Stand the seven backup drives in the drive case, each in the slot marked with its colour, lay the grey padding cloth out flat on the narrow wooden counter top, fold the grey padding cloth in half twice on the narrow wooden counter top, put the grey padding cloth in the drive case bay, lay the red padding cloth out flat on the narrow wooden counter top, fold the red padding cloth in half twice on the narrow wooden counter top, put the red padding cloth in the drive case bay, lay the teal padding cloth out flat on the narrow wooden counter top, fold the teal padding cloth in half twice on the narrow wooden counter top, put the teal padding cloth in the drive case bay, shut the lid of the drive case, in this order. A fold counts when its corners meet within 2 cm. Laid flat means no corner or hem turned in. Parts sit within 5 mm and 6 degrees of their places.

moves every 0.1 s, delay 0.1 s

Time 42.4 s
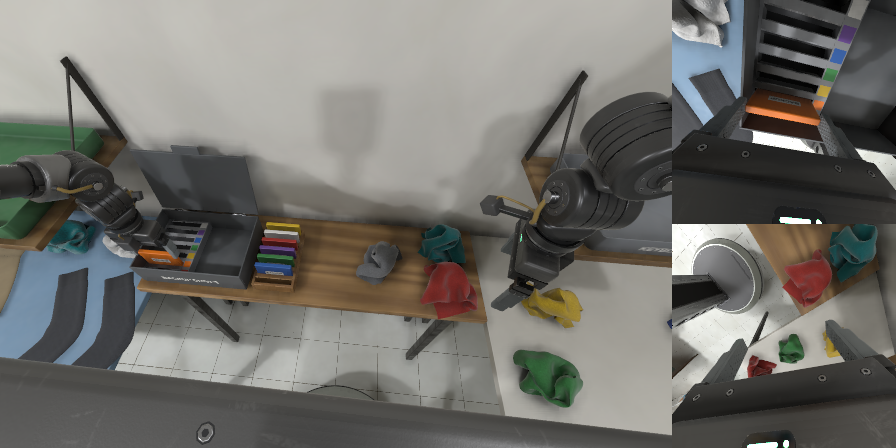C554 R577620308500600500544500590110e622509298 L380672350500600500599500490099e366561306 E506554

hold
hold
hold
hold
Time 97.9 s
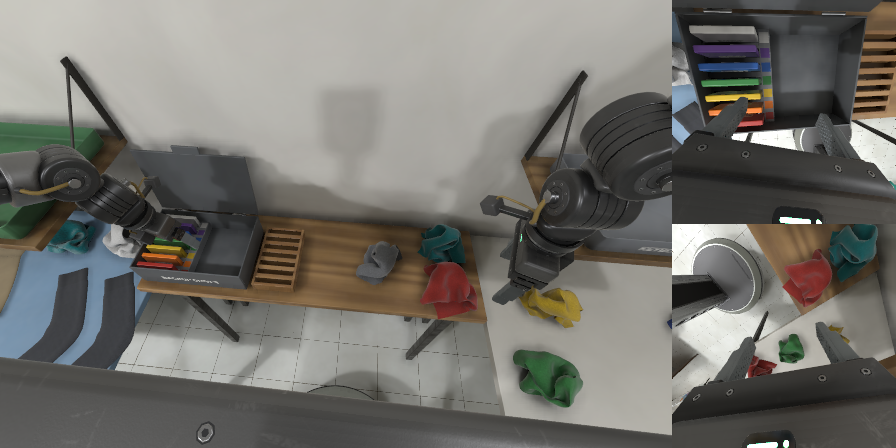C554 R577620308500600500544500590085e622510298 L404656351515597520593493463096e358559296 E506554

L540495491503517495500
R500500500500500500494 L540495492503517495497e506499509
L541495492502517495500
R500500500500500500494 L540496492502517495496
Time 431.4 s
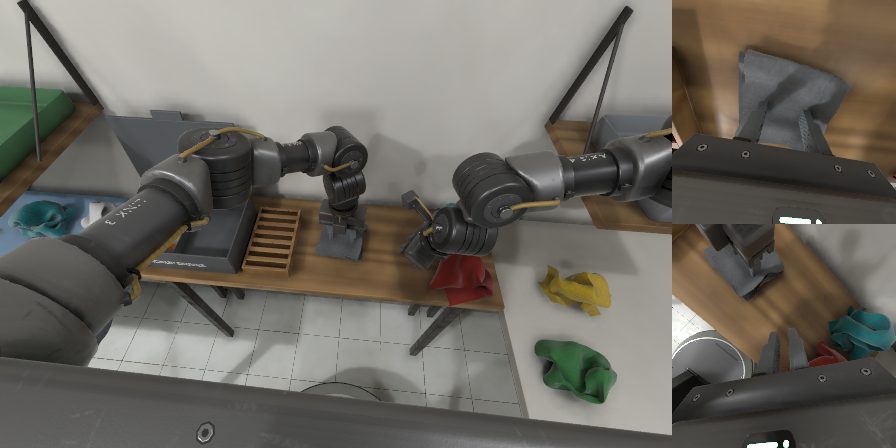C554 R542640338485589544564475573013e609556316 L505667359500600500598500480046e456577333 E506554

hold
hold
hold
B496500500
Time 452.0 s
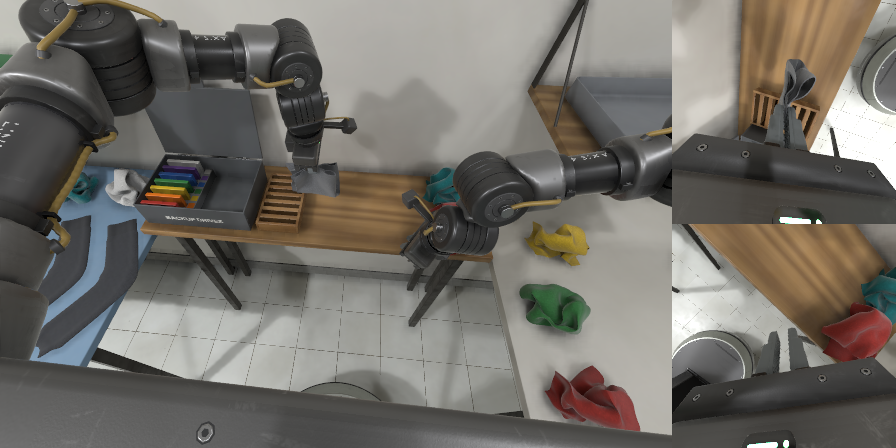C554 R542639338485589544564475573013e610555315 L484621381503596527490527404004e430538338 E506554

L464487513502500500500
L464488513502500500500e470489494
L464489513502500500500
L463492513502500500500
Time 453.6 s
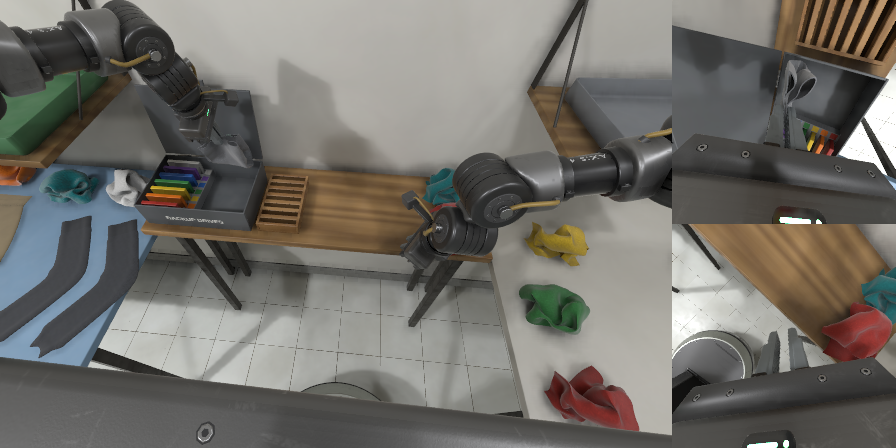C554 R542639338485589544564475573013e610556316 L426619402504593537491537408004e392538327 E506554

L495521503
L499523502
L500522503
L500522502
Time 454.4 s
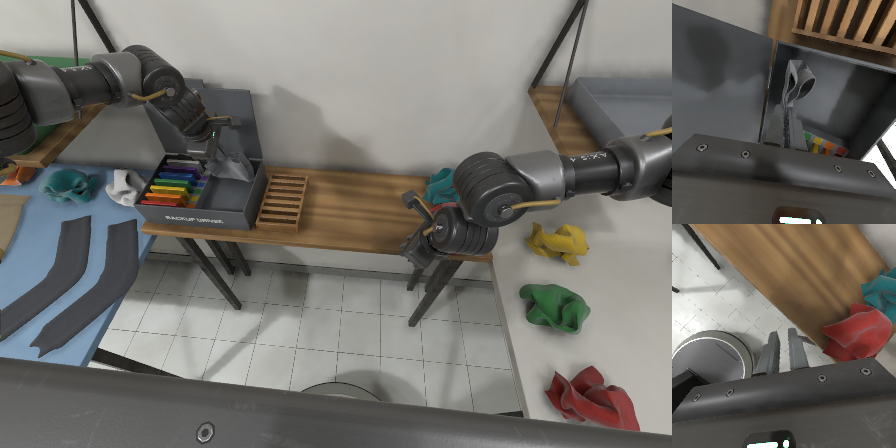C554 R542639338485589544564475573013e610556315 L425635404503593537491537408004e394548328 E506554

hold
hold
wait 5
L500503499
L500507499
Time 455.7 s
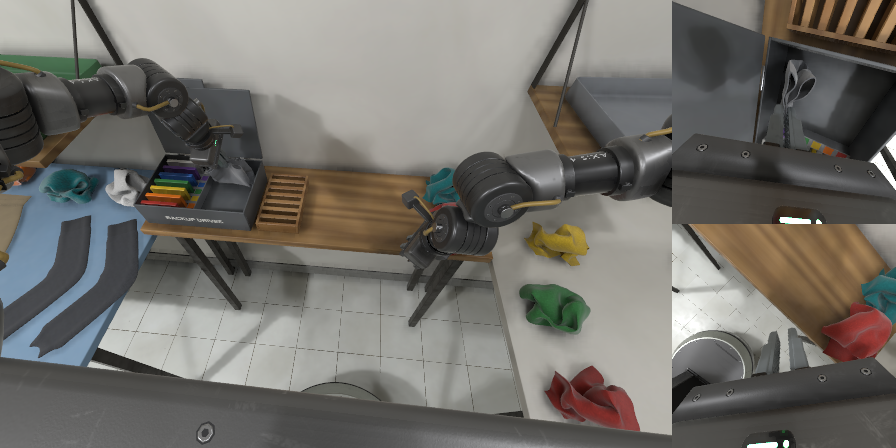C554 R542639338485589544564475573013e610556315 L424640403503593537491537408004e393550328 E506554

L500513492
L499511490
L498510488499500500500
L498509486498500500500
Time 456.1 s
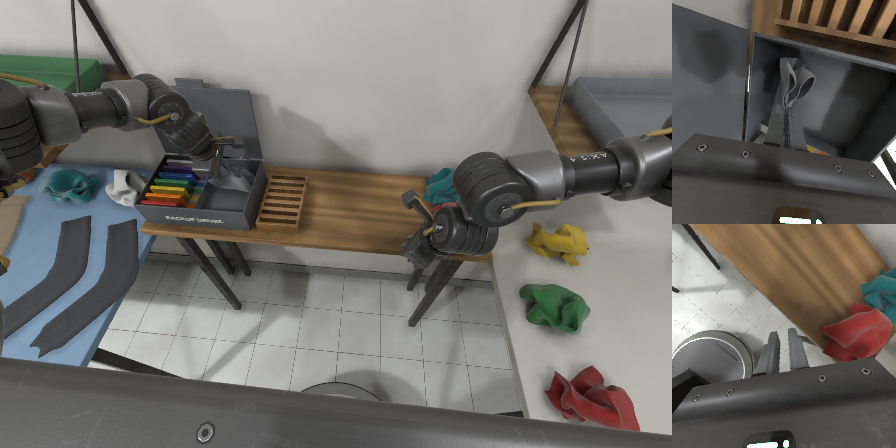C554 R542639338485589544564475573013e610556315 L424645400503593537490537408004e392553327 E506554

L498509487497500500500
L499510487497500500500
L500511487496500500500
L499511487495500500500
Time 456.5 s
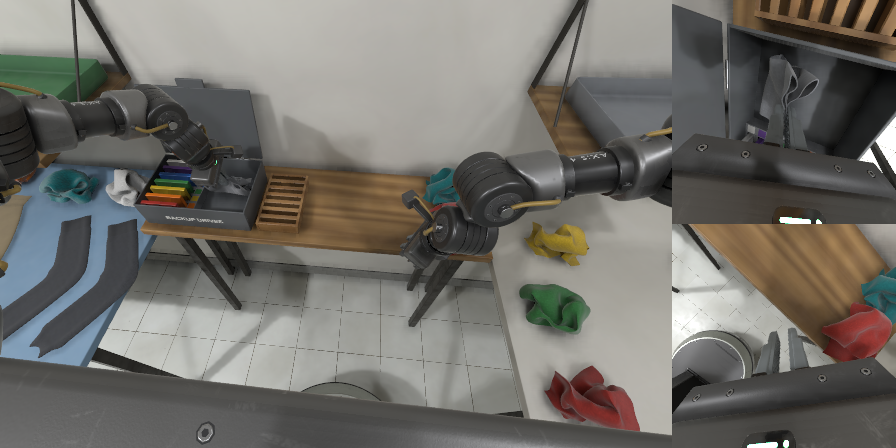C554 R542639338485589544564475573013e610556315 L423649394503594534491534406004e390555326 E506554

L499511488495500501500e504501502
L499512488494500501500
L500511488494500501500
L499511488493500501500
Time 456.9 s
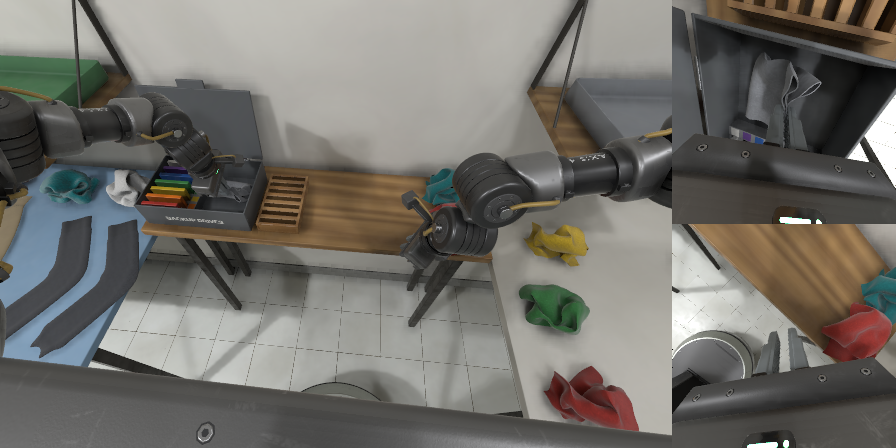C554 R542640338485589544564475573013e610556315 L423654389503596526490527404004e391557327 E506554

L498511489493500501500
L499511490493500500500
L499511490493500500500
L499510491493500501500
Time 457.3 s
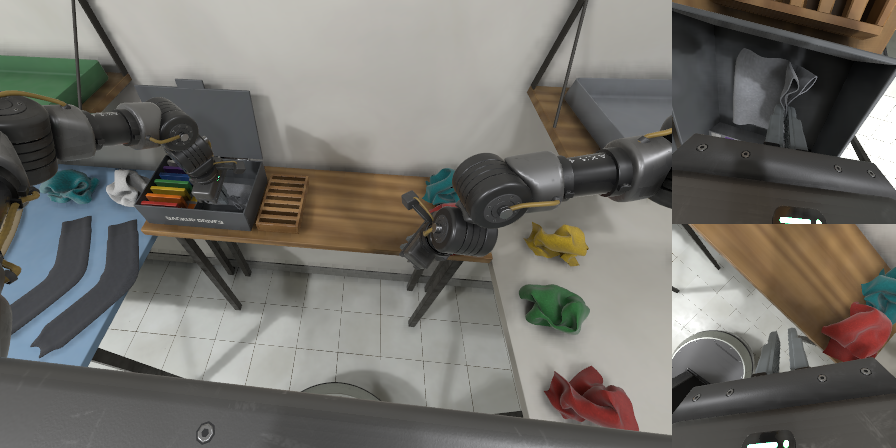C554 R542640338485589544564475573013e610556315 L423659385502598517490517402004e393559328 E506554

L499509492493500501500
L500509493494500501500
L500509493495500501500
L499509494495500501500
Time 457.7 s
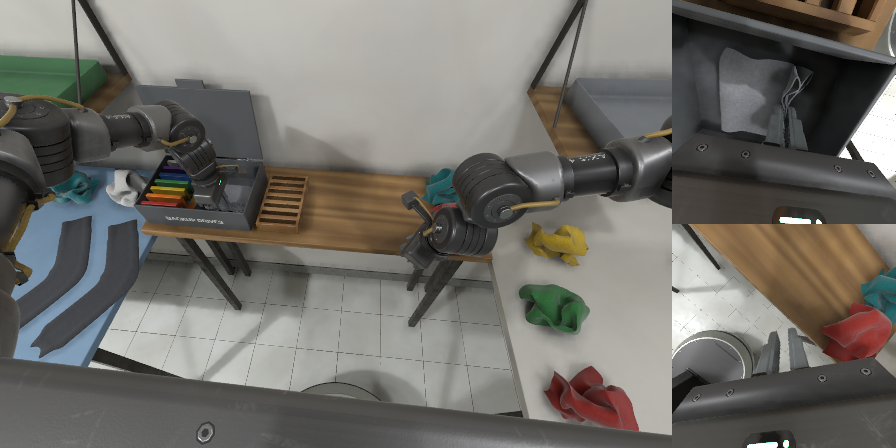C554 R542640338485589544564475573013e609556315 L422663382501600509490509401004e397561329 E506554

L499508495495500500500
L499507496496500500500
hold
hold
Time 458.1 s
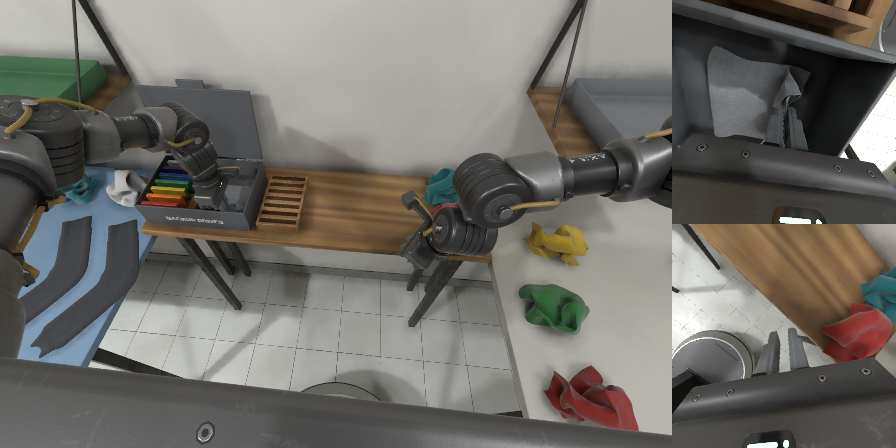C554 R542640338485589544564475573013e609556316 L422664381501600504490504401005e400563330 E506554

L499504497
L499502497
L499501497
L499500496
hold
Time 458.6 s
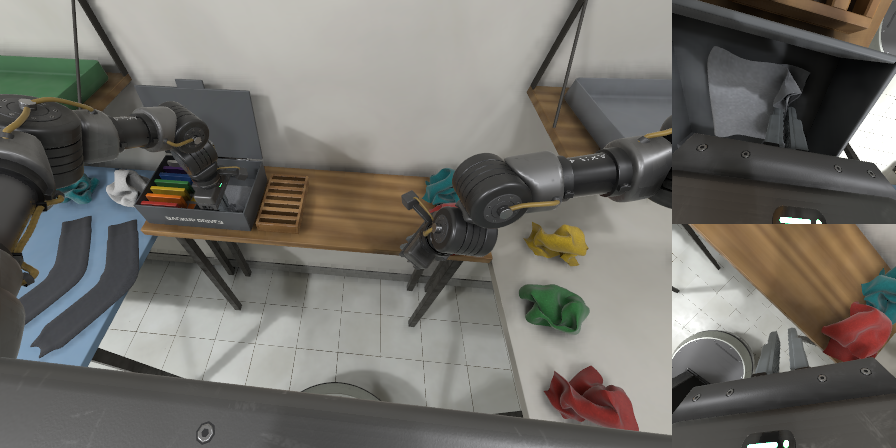C554 R542640338485589544564475573013e610556315 L422664381501600504490504401005e399562330 E506554

hold
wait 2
L499502499499500500521
hold
hold
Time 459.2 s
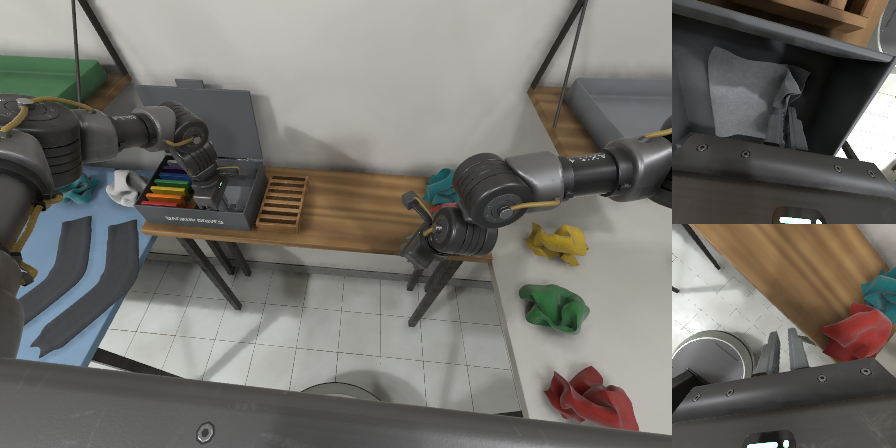C554 R542640338485589544564475573013e609556315 L422664380501600504490504401005e399562330 E506554

L499502498500500501500
L500500500
hold
hold
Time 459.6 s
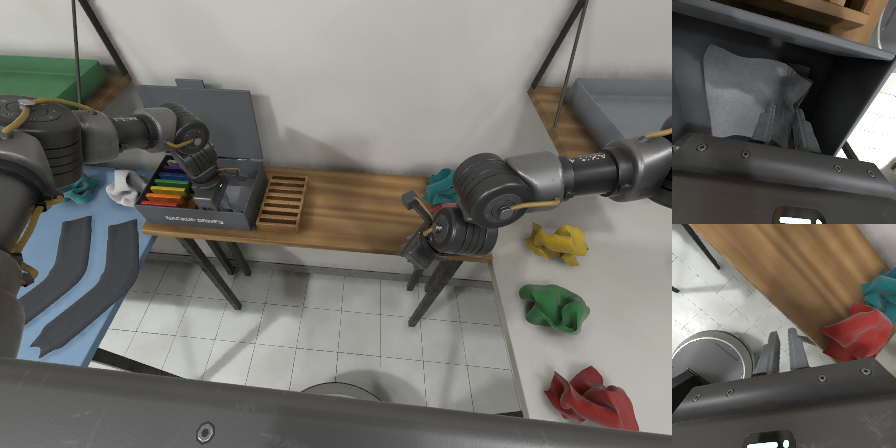C554 R542640338485589544564475573013e610556315 L422664380500600504490504401026e399562330 E506554

hold
hold
L500498499
L500496498
L500494496
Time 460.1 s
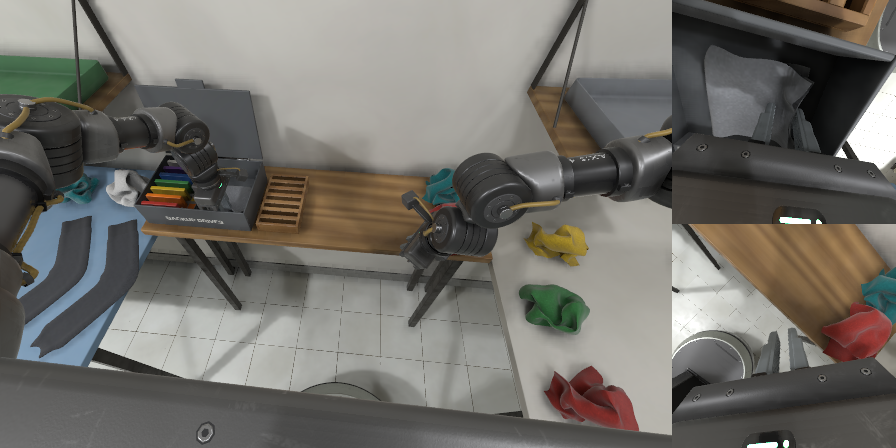C554 R542640338485589544564475573013e610556315 L422664379500600504490504401026e399562330 E506554

L500493495500500500503
L499491495
L499488496500500500503
L499485496
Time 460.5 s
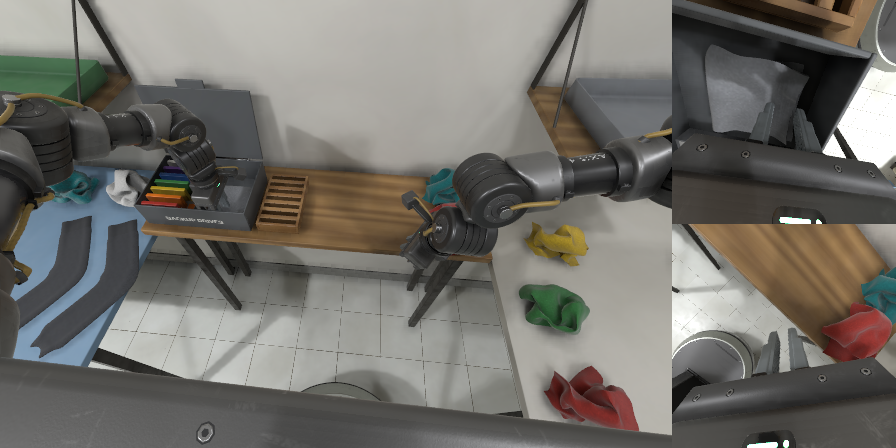C554 R542640338485589544564475573013e610556315 L422661378500600504490504401029e397560329 E506554

L500482497501500499505
L502480498502500499500
L503477498503500500505e491483497
L507473499504500500500
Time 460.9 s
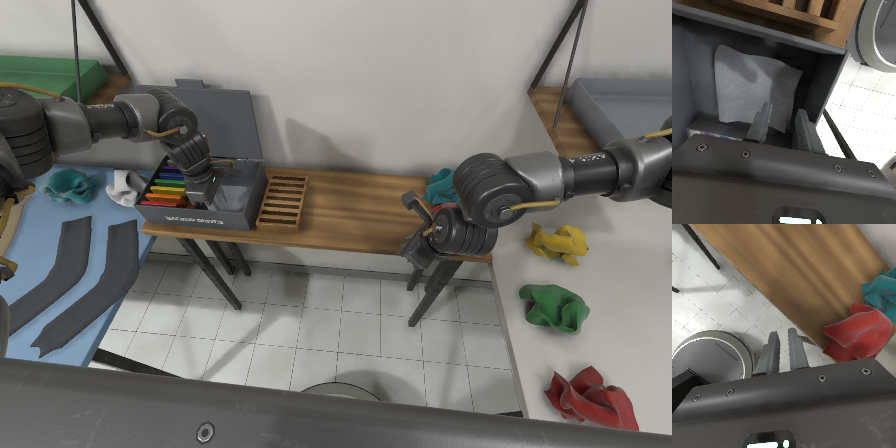C554 R542640337485589544564475573013e610556315 L422654377501600505490506401034e393556327 E506554

L510470500505500499506
L511469501505500499500
L511468502505500500505
L510468502505500500500
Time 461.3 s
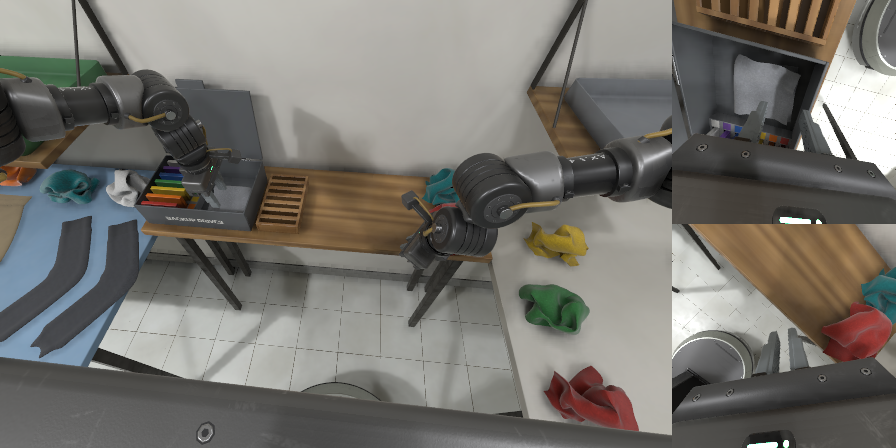C554 R542640338485589544564475573013e610556315 L425643377501599512490512401045e389549326 E506554

L510470501505500499500
L508476501504500499500
L507481501503500500500
L503490500502500500500
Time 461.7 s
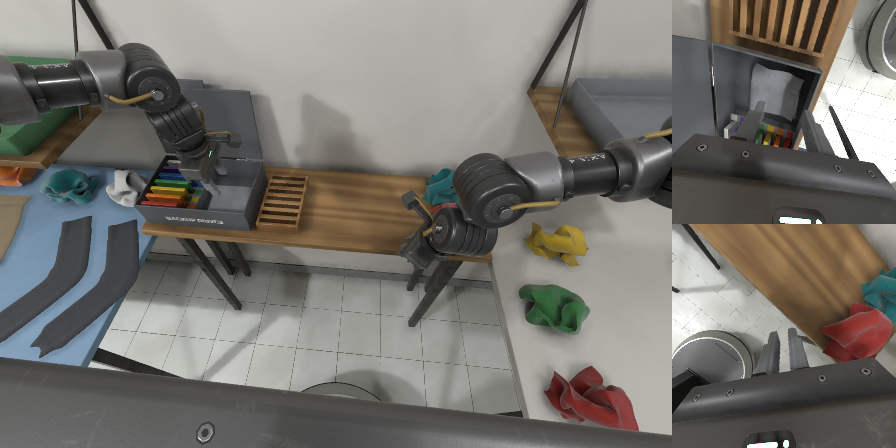C554 R542640338485589544564475573013e610556315 L429631378502598519491519402050e387543324 E506554

hold
L500500500
hold
hold
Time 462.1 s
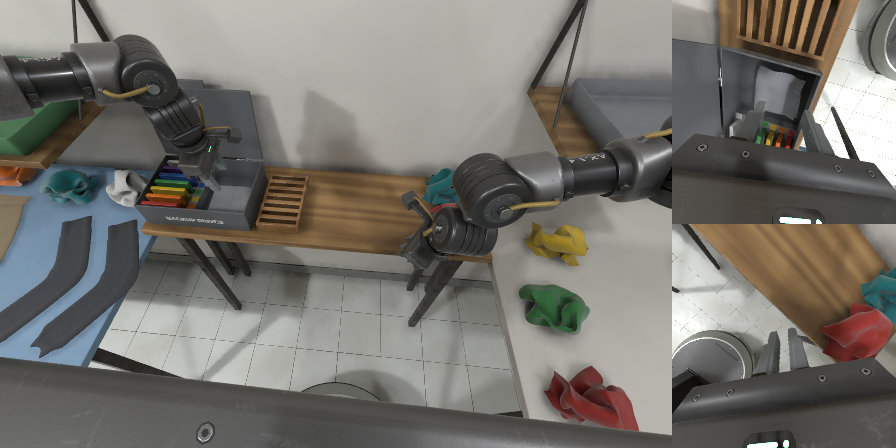C554 R542640338485589544564475573013e610556315 L430628378502598521491521403050e386541324 E506554

R503501501499502500503
R507503502497505500505
R513505503495509500500
R517506504493512501500
R520507505492514501500
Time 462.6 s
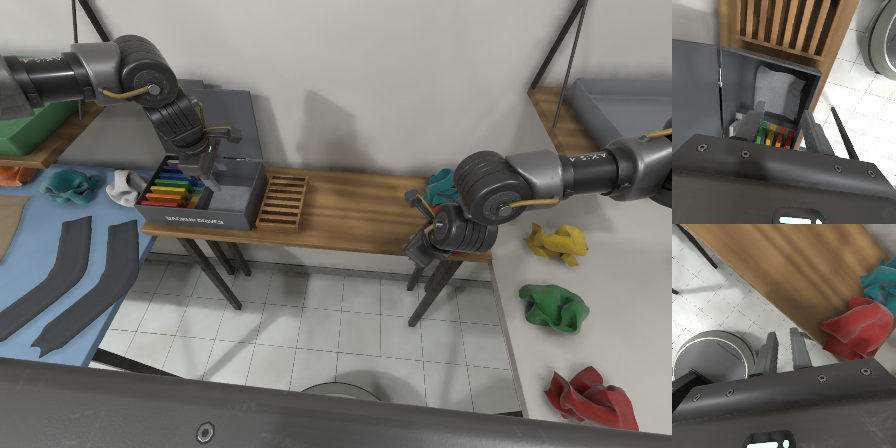C554 R544641338488590541568478569018e610556315 L430628378502598521491521403050e386541324 E506554

R521508505491514500504
R521508505491515500500
R521508505491515500500
R521508505491515501500
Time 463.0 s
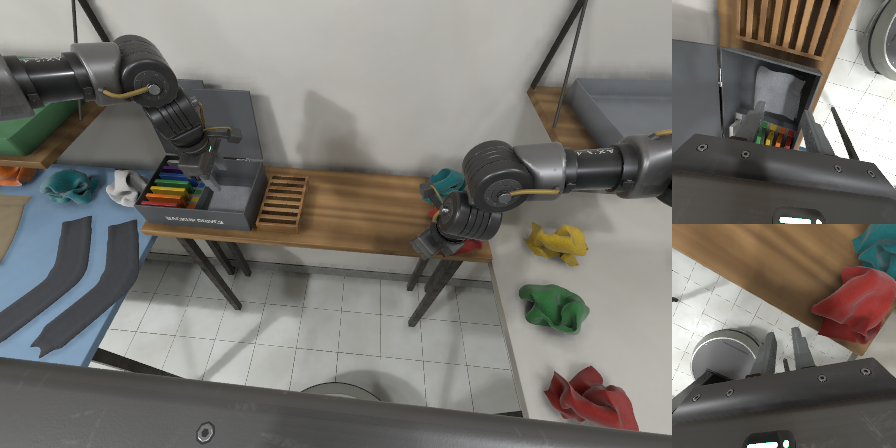C554 R553644340494595532581486557022e613556314 L430628378502598521490521403050e386541324 E506554

R521508505491515501505
R521508505491515500500
R521508505491515500500
R520510505491514500500
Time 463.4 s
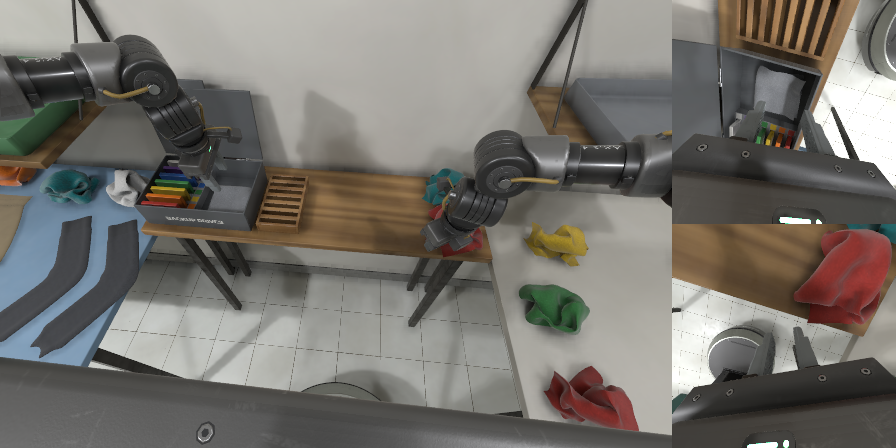C554 R561648342499598520592493539027e615557312 L430628378502598521490521403050e386541324 E506554

R519514506492514500500e500502500
R517519507493512499500e496507502 Le502496501
R516523508494511499500e494512502
R515525508495510499500
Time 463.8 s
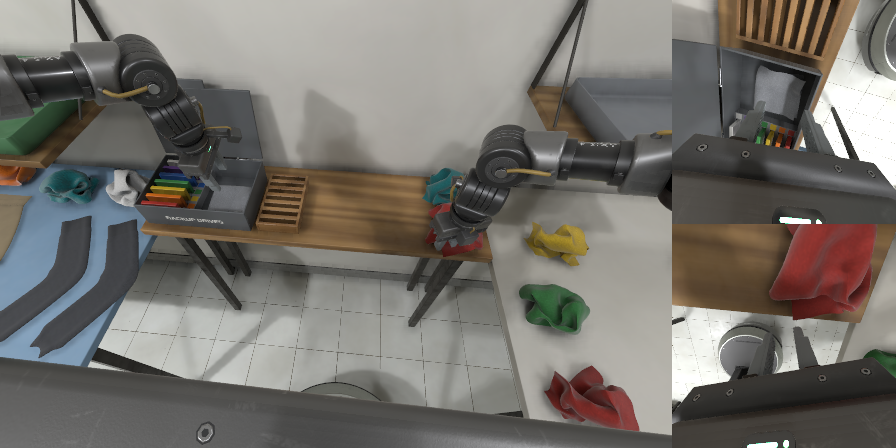C554 R569653345502600508598496521027e615558312 L430628378502598521491521403050e387541324 E506554

R514524508495508499500
R510518506496506499500
R507512504498504499500
R503506502499502499500
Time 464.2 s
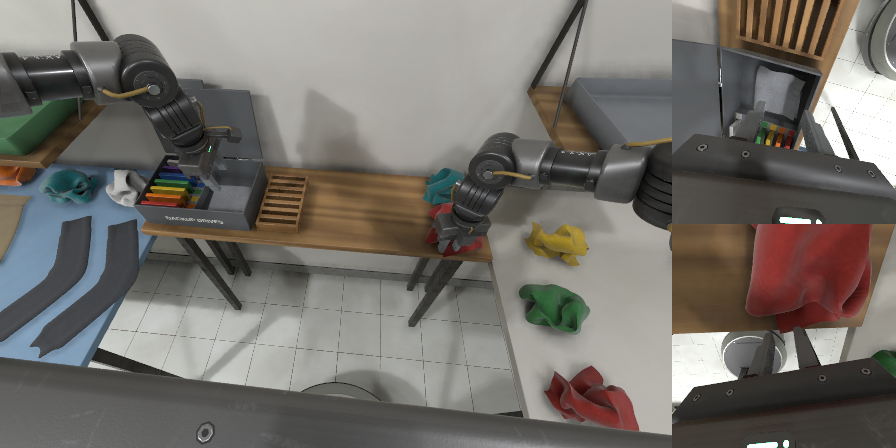C554 R574662348504600500599496510027e612564313 L430628378502598521490521403050e387540324 E506554

hold
hold
hold
R500501500
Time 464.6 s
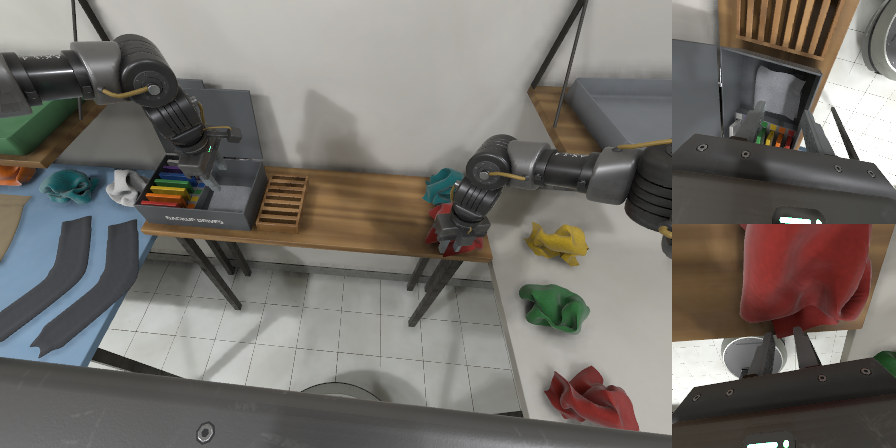C554 R575664349504600499600496508027e611565313 L430628378502598521491521403050e387540324 E506554

R500502500
R500505500
R500506501
R500507501
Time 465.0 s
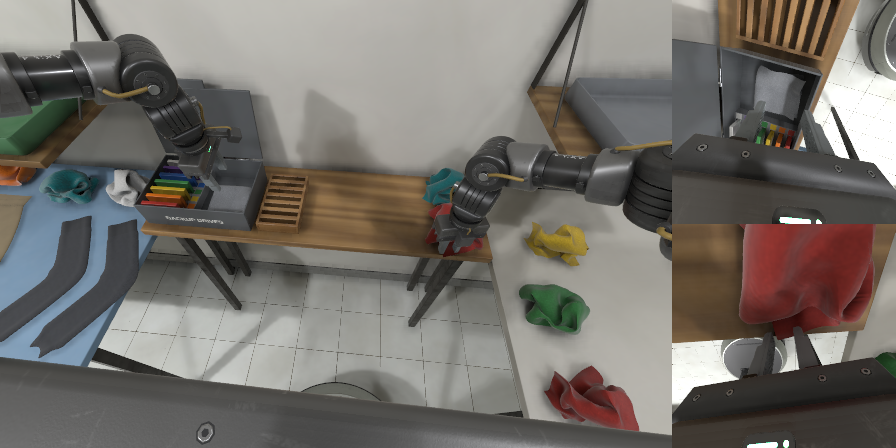C554 R575665349504600499600496508027e611566313 L430628378502598521491521403050e387540324 E506554

R500507501
R500506500
R500504500
R500502500
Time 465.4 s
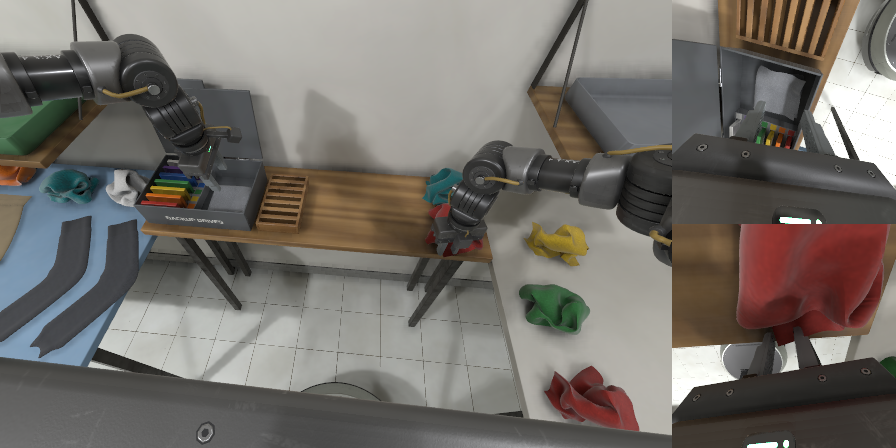C554 R575668349504600499600496508027e610568313 L430628378502598521490521403050e387540324 E506554

hold
hold
R500501500500500500490
hold
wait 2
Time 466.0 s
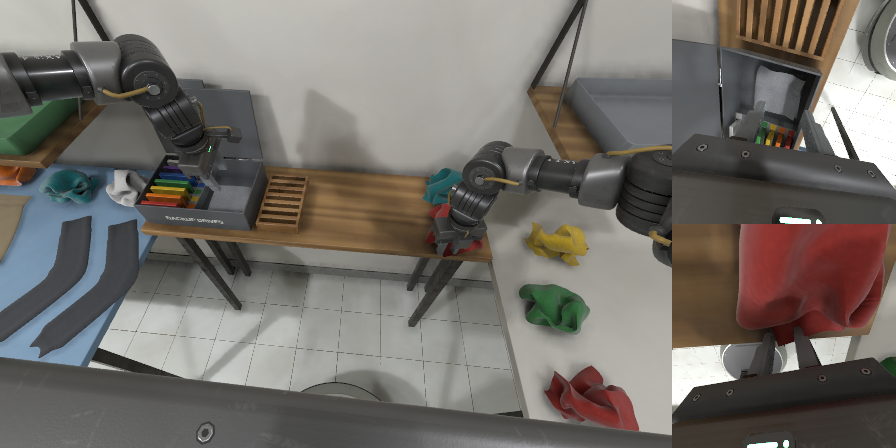C554 R575668349504600500600496508024e610568314 L430628378502598521491521403050e387540324 E506554

R501502499500500500492
hold
R501502499
R501502499500501500494
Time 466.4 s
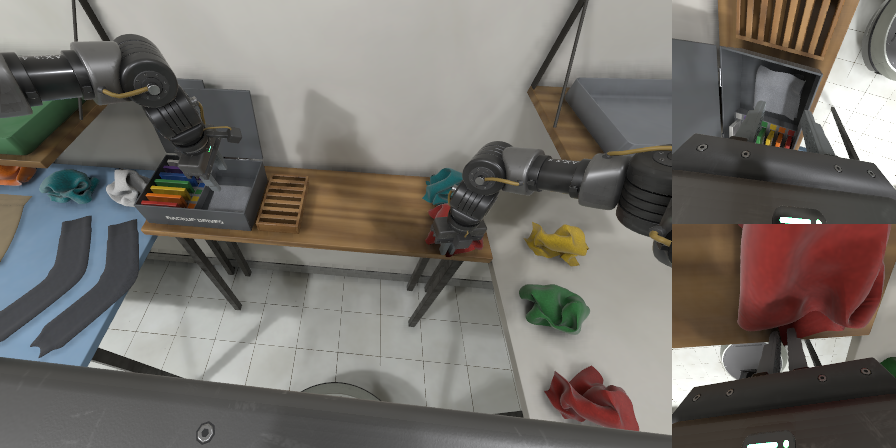C554 R575668349504600500600496508011e610568313 L430628378502598521491521403050e387540324 E506554

R501502499500501500494
R501503499499500500500
R501503499
hold
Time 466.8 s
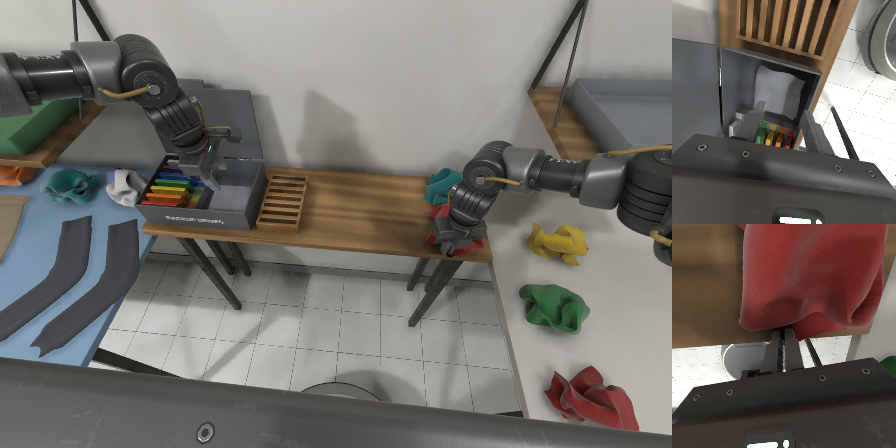C554 R575667350505600500600495508005e610568314 L430628378502598521491521403050e387540324 E506554

R501503499500500500490
hold
hold
hold
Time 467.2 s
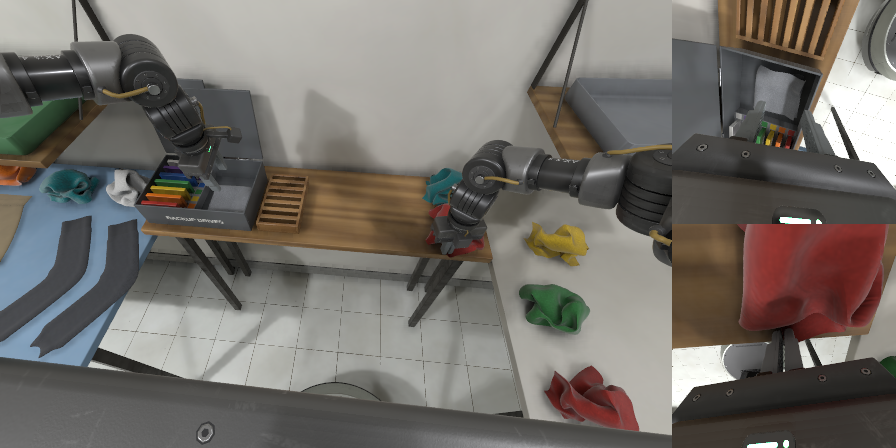C554 R575668349505600500600495508002e610568314 L430628378502598521491521403050e387540324 E506554

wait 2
R500501499
R500498498
R500494498
R499489499
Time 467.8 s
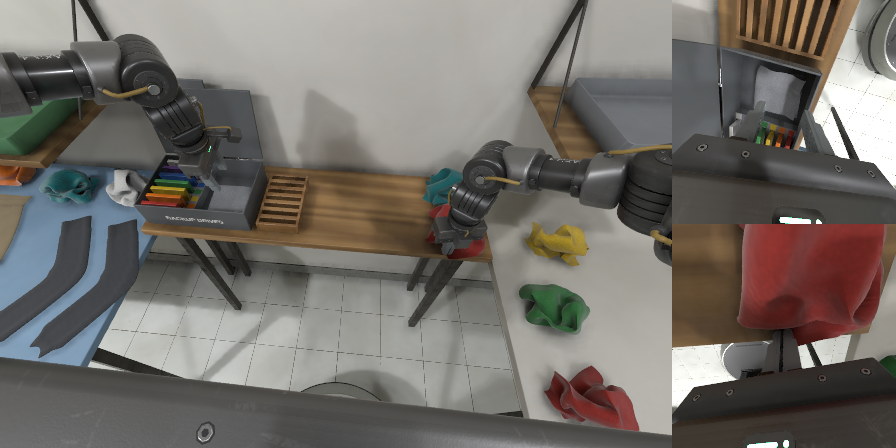C554 R575667349505600500600495508002e610567313 L430628378502598521490521403050e387540324 E506554

R498487499
R498487498
R498490498
R499493499
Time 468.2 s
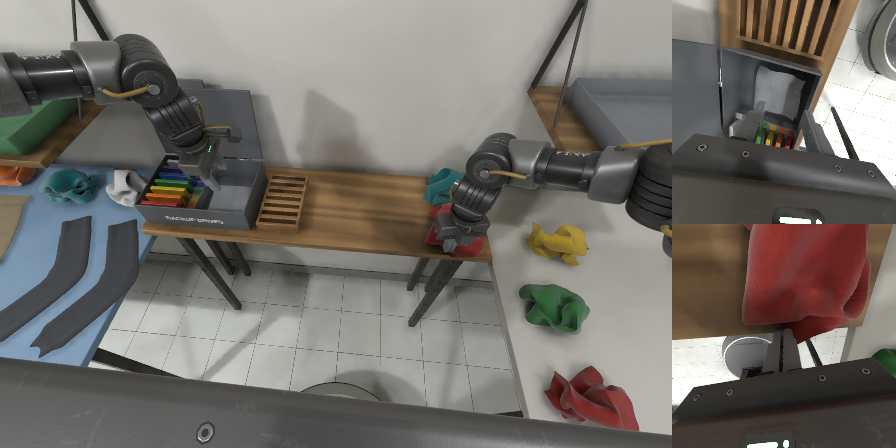C554 R574662348505600500600495508002e611565313 L430628378502598521491521403050e387540324 E506554

hold
R500499500
hold
hold
R499495501500499501500 L501499499
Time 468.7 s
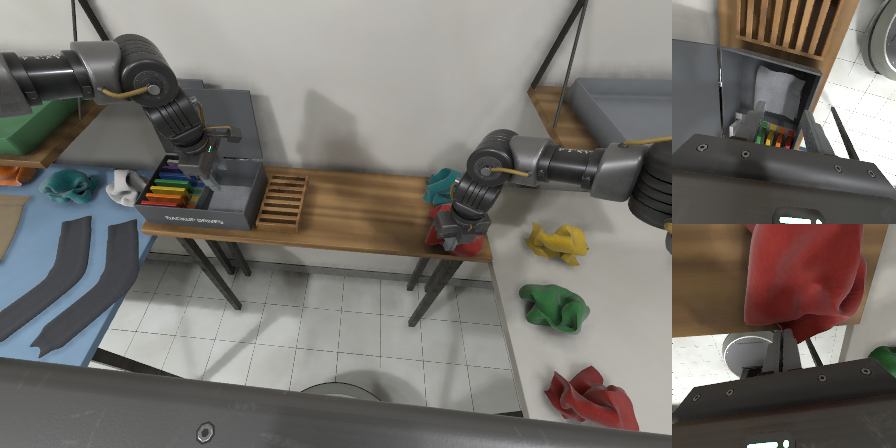C554 R574661348505600500600495508002e611564313 L430628378502598521490521403050e387540324 E506554

R497488502501497501500 L502497497500500499500
R495479503502496502500e506484499 L504494495500500498500
R493471504503494503500e507480499 L505492493499500497500
R491466505503493504500e508478498 L506491492499500496500
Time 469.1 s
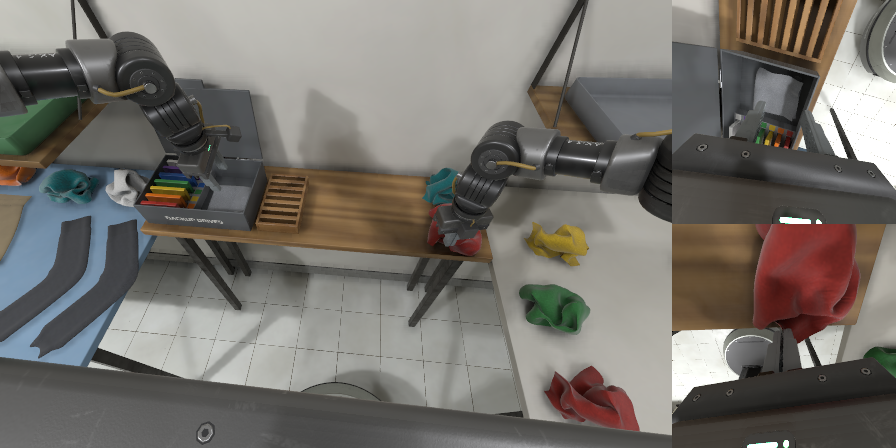C554 R573655349502600502599497512002e612561313 L431626376504598521491521403050e386539323 E506554

R490464505503492504500 L507491491500500496500
R490464505503491503500 L508491490500500496500
R490463504503490503500 L509491490500500495500
R488462502504488503500 L512492489499500493500
